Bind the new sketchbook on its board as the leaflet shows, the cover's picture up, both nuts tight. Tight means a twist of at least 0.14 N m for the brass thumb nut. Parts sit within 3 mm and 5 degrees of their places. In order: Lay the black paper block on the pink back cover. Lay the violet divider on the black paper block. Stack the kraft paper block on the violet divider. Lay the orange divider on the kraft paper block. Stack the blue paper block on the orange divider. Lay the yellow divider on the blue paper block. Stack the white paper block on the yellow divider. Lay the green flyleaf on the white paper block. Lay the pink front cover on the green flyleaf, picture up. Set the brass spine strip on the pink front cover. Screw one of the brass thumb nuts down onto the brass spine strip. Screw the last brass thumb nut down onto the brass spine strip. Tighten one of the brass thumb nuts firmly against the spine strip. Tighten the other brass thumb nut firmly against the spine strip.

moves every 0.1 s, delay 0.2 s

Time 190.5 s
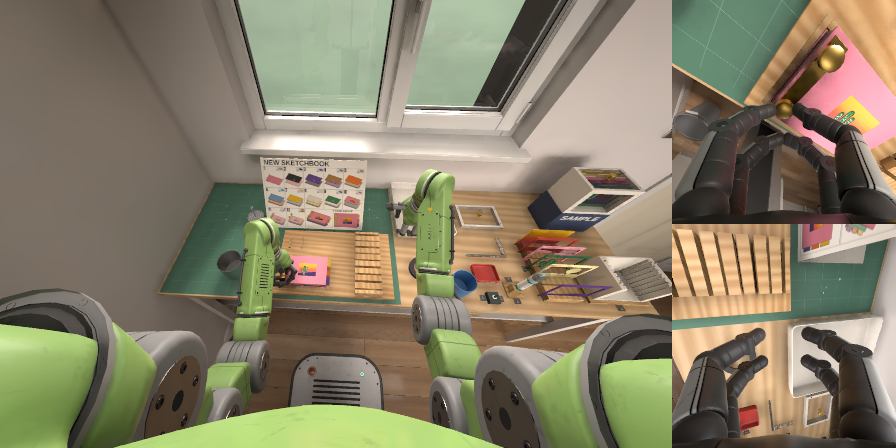C555 R560662364497597526506475597039t519472647i518528647m482528647r482472647e554625275 L454691325508599488584500554016t519516646i518484647m482495643r482505643e451641256 E502555

hold
hold
L499500499500506500500
L498500499500514500500
L497500498500524500500
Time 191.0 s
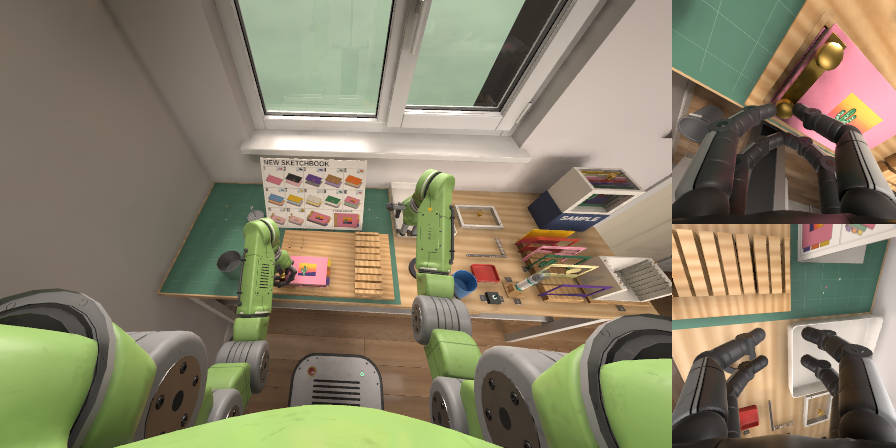C555 R560662364497597526506475597039t519472647i518528647m482528647r482472647e554625275 L454691325507599488585500552016t519516646i518484647m482495643r482505643e451641256 E502555

L496500498500530500500
L496500498500528500500
L497500499500521500500
L498500499500511500500
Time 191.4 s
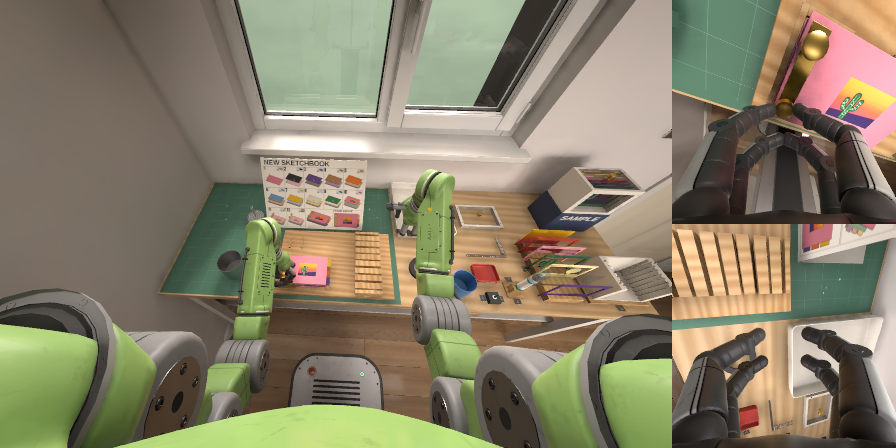C555 R560662364497597526506475597039t519472647i518528647m482528647r482472647e554625275 L453691325503599486598500520016t520516646i518484647m482495643r482505643e452639257 E502555

L499500499500504500500t499481492i501528487
Li501528487
Li501528487
Lt499485494i501522491m500512494r500488494
